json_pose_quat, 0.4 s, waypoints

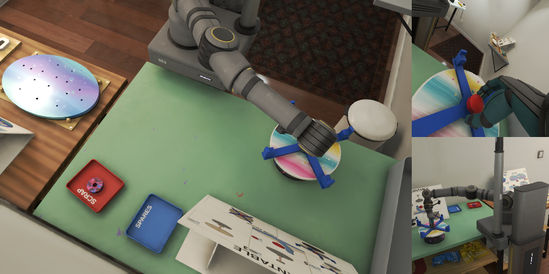R 279 477 113, 0 0 -100, -96 28 0, 43, tips 12 11 105, 18 67 105, 3 67 105. Base. Camera 759 361 851, -44 -18 -88, -42 91 3
{"arm": {"position": [0.279, 0.477, 0.113], "rotation": [0.002, 0.601, -0.799, 0.000], "gripper": 0.043, "thumb": [0.012, 0.011, 0.105], "index": [0.018, 0.067, 0.105], "middle": [0.003, 0.067, 0.105]}, "base": [0.000, 0.000, 0.000]}

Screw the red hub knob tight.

{"arm": {"rotation": [-0.001, 0.589, -0.808, 0.003], "gripper": 0.015, "thumb": [0.014, 0.033, 0.100], "index": [0.018, 0.052, 0.103], "middle": [0.003, 0.058, 0.104]}}
